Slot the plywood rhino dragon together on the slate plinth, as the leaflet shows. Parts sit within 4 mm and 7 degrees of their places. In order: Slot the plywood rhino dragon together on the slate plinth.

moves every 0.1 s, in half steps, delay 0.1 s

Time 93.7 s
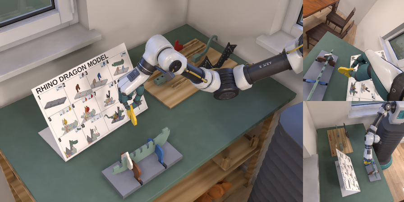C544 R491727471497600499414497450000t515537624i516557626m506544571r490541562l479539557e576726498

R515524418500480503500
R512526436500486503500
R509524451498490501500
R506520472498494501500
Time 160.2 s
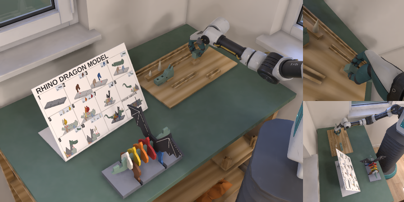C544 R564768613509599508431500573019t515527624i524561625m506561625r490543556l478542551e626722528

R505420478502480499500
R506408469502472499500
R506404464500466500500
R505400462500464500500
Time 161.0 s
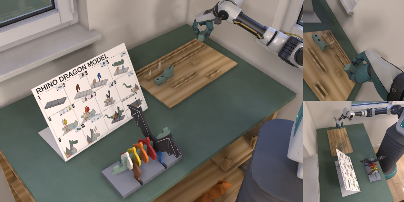C544 R565733601505599513408500539019t515527624i524561625m506561625r490543556l478542551e646705539

R506410466501468502500t501517496m500491496l500500499
R504420471501474502500
R505434478500480500500
R503448485498484501500
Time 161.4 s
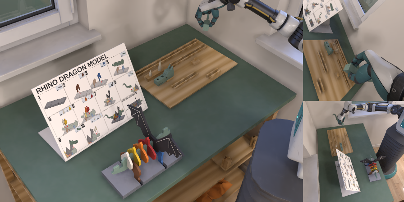C544 R566717596502599514402499520019t515527624i524561625m507561625r490543556l478542551e651696542

R501464489498490501500
R501476494
R500486497500498500500
R500494497
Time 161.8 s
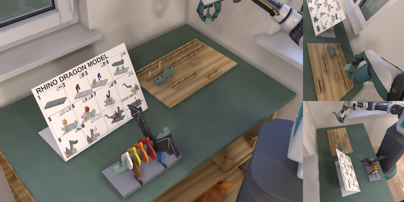C544 R566709594500599513401499512019t515527624i524561625m507561625r490543556l478542551e650692543

hold
hold
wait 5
B500500502
B500500508
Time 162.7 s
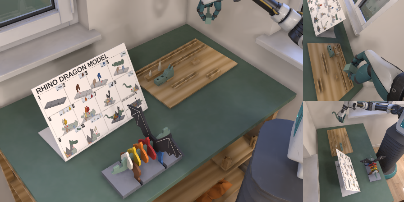C544 R566709594501599513401499512019t515527624i524561625m507561625r490543556l478542551e650693543

B500500517
B500500527
B500500536
B500500544
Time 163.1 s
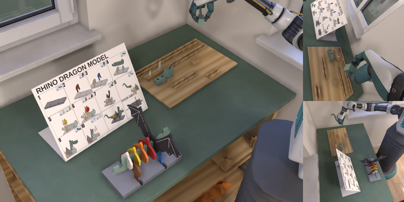C544 R556709590500599513400499505019t515527624i524561625m507561625r490543556l478542551e644693544

B500500551
B500500558
B500500565
Rt502517495i498493498 B500500571
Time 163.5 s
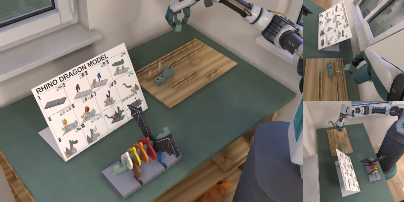C544 R530709576498599513401499489019t515527624i524561625m507561625r490543556l478542551e625693546

B500500574
B500500577
B500500580
B500500582
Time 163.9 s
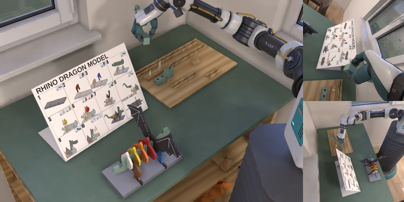C544 R497709550495599512406499467019t515527624i523562625m507561625r490543556l478542551e597693542

B500500581
B500500581
B500500579
B500500577
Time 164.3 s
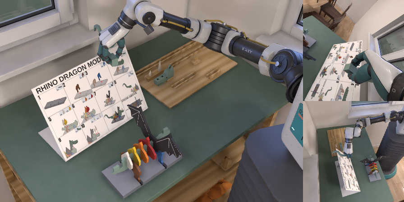C544 R469709515492599511416499445019t515527624i523562625m507561625r490543556l478542551e568693532

B500500573
B500500567
B500500560
B500500555
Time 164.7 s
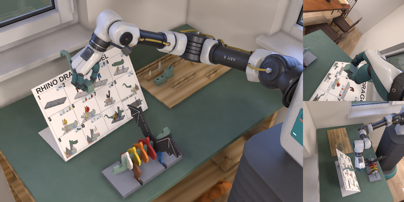C544 R451709476490599509432499427019t515527624i523562625m507561625r490543556l478542551e541693513

B500500547
B500500539
B500500530
B500500521
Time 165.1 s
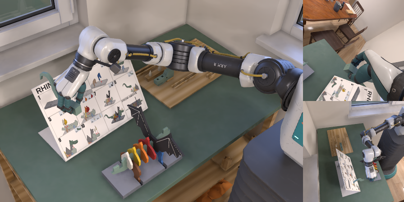C544 R446709456489599507440499420019t515527624i523562625m507561625r490543556l478542551e532693504

B500500513
hold
hold
hold
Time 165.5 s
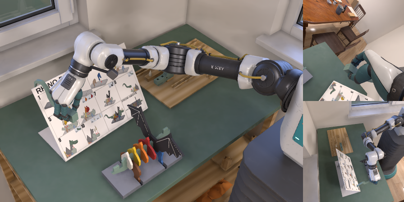C544 R445709450489599507443499418019t515527624i523562625m507561625r490543556l478542551e529693500

hold
hold
R506504498500496500500
R507510496503492500500t501516495m499490495
R513518494506486501500
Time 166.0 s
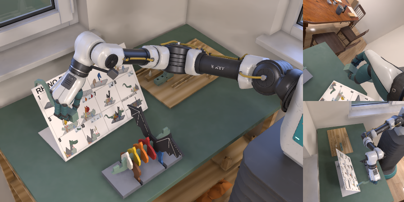C544 R445710450488599507444499417019t515527624i523562625m507561625r490543556l478542551e529692500

R518524490507478499500
R525532490509470498500
R530534489509466498500
R531536487509462498500
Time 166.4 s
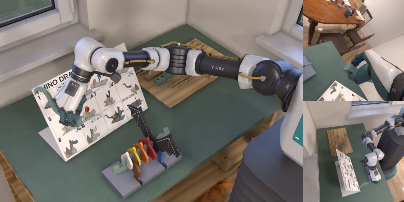C544 R449717448488599510460504409019t515527624i523561625m507561625r490543556l478542551e530694500

R533534486507462499500
R534534488504462499500
R535534489504462499500
R535534489504460499500
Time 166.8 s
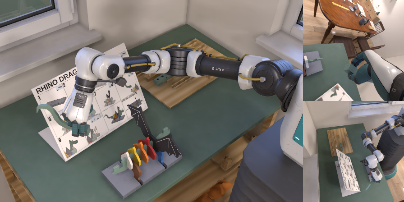C544 R454724446486598511482509402019t515527624i523561625m507561625r490543556l478542551e530695501

R537534488502460499500
R538534489500462500500
R539536491498462501500
R541538490497462500500
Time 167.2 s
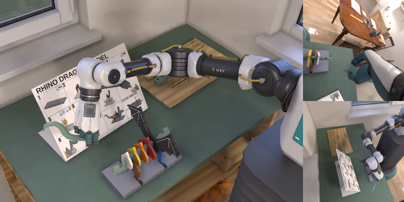C544 R462733444483598508514510402019t515527624i523561625m507561625r490543556l478542551e532697502

R541538490494462499500
R542538488494462499500
R542538491493462501500
R541540490493464501500
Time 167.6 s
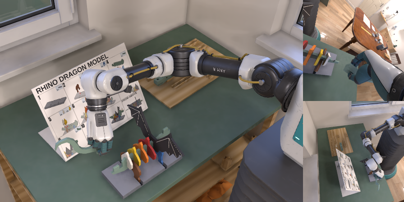C544 R469740442482598500538507408019t515527624i523561625m507561625r490543556l478542551e534698503

R538538492491470502500t500517495i500493498m499491496
R532536492493476501500
R526530494494480499500
R517524496494486499500
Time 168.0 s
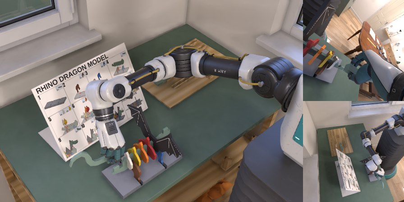C544 R477750440482598490559502419019t515527624i524561625m507561625r490543556l478542551e536701504

R512516498
R506506498500498500500
R503500497
hold
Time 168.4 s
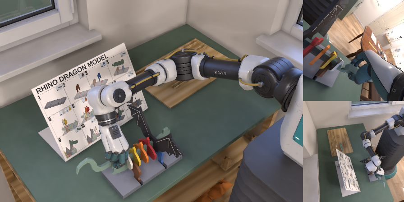C544 R479753439483598487563501422019t515527624i524561625m507561625r490543556l478542551e537702504

hold
hold
R503500497500500497500
R503506497502498496500
R503514497
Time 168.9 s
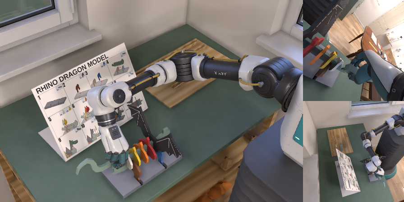C544 R479754439484598487563500422019t515527624i524561625m507561625r490543556l478542551e536705502

R502518499
R503518500502500499500
R503516500
R502514499
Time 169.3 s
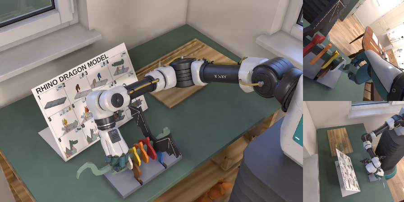C544 R479758439485598488563500423019t515527624i524561625m507561625r490543556l478542551e537708501

R502514499
R503512497
R503508497
R502502499
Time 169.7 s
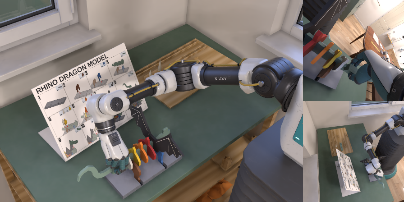C544 R479761439486598488563500423019t515527624i524561625m507561625r490543556l478542551e538711499

hold
hold
Rt501511498i499496499m499494498
Rt500503500i500499500m500499500
Rt500499500i500502500m500501500
